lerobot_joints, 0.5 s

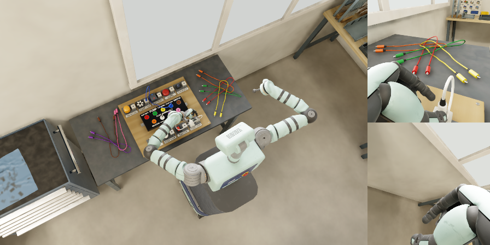R joints 118 121 -108 130 -149 104 -146, 358 -501 1061, -17 -19 -97, 77 -64 0, 11, tips 13 23 104, 13 56 105, 5 37 63. L joints 63 43 -67 96 117 -42 21, 433 -29 893, -51 -49 -71, -69 73 -1, 10, tips 13 -23 104, 13 -55 105, 6 -36 59. Torso joints 244. Base. Camera -64 488 2694, 26 -22 -94, -47 -88 7
{"right_j1.pos": 117.5, "right_j2.pos": 121.2, "right_j3.pos": -108.2, "right_j4.pos": 130.0, "right_j5.pos": -149.5, "right_j6.pos": 103.6, "right_j7.pos": -145.6, "right_grip.pos": 13, "right_thumb_x.pos": 12.8, "right_thumb_y.pos": 22.9, "right_thumb_z.pos": 104.2, "right_index_x.pos": 12.6, "right_index_y.pos": 55.5, "right_index_z.pos": 105.4, "right_middle_x.pos": 5.2, "right_middle_y.pos": 36.7, "right_middle_z.pos": 62.8, "left_j1.pos": 62.9, "left_j2.pos": 43.2, "left_j3.pos": -67.3, "left_j4.pos": 95.8, "left_j5.pos": 117.0, "left_j6.pos": -41.8, "left_j7.pos": 21.5, "left_grip.pos": 13, "left_thumb_x.pos": 13.4, "left_thumb_y.pos": -23.2, "left_thumb_z.pos": 104.2, "left_index_x.pos": 13.1, "left_index_y.pos": -55.5, "left_index_z.pos": 105.1, "left_middle_x.pos": 5.6, "left_middle_y.pos": -36.5, "left_middle_z.pos": 59.3, "t1.pos": 244.2, "forward.pos": 0.0, "left.pos": 0.0, "turn_left.pos": 0.0}

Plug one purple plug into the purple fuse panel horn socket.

{"right_j1.pos": 117.5, "right_j2.pos": 121.2, "right_j3.pos": -108.2, "right_j4.pos": 130.0, "right_j5.pos": -149.5, "right_j6.pos": 103.6, "right_j7.pos": -145.6, "right_grip.pos": 13, "right_thumb_x.pos": 12.7, "right_thumb_y.pos": 22.5, "right_thumb_z.pos": 104.2, "right_index_x.pos": 12.9, "right_index_y.pos": 55.8, "right_index_z.pos": 105.8, "right_middle_x.pos": 5.1, "right_middle_y.pos": 36.7, "right_middle_z.pos": 63.1, "left_j1.pos": 73.3, "left_j2.pos": 50.3, "left_j3.pos": -68.7, "left_j4.pos": 102.0, "left_j5.pos": 116.5, "left_j6.pos": -45.2, "left_j7.pos": 30.3, "left_grip.pos": 13, "left_thumb_x.pos": 13.6, "left_thumb_y.pos": -22.9, "left_thumb_z.pos": 104.2, "left_index_x.pos": 13.1, "left_index_y.pos": -55.9, "left_index_z.pos": 105.1, "left_middle_x.pos": 5.5, "left_middle_y.pos": -36.4, "left_middle_z.pos": 62.5, "t1.pos": 244.2, "forward.pos": -0.1, "left.pos": 0.0, "turn_left.pos": 0.0}
